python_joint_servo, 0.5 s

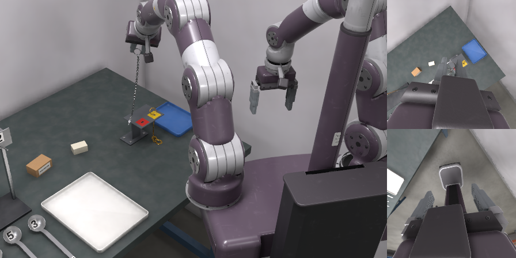R joints -26 14 -1 125 0 42 26, 347 -51 1195, 0 0 -100, 0 -100 0, 94. L joints 9 25 15 82 1 20 -21, 636 280 1248, 61 9 -79, -12 -97 -20, 23. Torso joints 872. Camera -795 469 2065, 76 -20 -61, -22 -97 4
right.servo_j([-0.451, 0.248, -0.019, 2.176, -0.001, 0.737, 0.452])
right.gripper.move(0.094)
left.servo_j([0.159, 0.440, 0.255, 1.430, 0.024, 0.356, -0.374])
left.gripper.move(0.023)
torso.move(0.872)

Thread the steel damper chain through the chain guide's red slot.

left.servo_j([0.142, 0.446, 0.254, 1.423, -0.001, 0.357, -0.337])
left.gripper.move(0.000)
